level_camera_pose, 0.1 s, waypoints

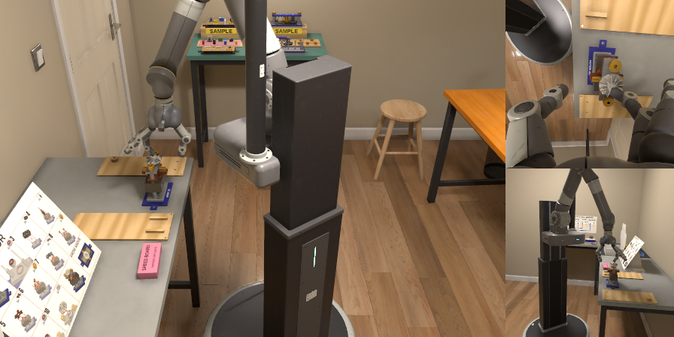R -300 858 1460, -5 100 0, -100 -5 1, 77, tips 0 -51 176, 30 124 157, 0 49 177, -30 122 159. Base. Camera 1863, 0 54 84, 100 1 0
R425715615495600500400495501077t500500500i500500500m500500500r500500500 B500500500

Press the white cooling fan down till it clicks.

R426718615500600500400500501076t500500499i500498501m500500503r500503498 B500500501
